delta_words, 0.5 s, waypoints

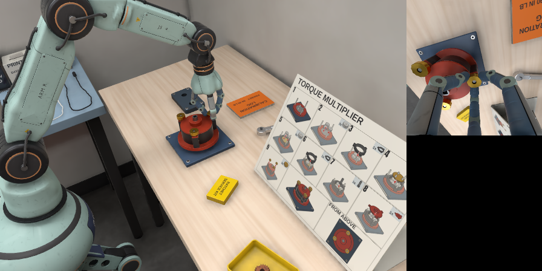R -70 695 988, 1 100 0, 95 -1 -32, 20, tips 0 -18 146, 16 8 147, -16 10 147. Base. Camera 791, -8 62 78, 99 14 0

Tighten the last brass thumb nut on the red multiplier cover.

R up 1 near 1 tipaway 1 cw 68 close 14t500523487i471486480m527481480 B500500500
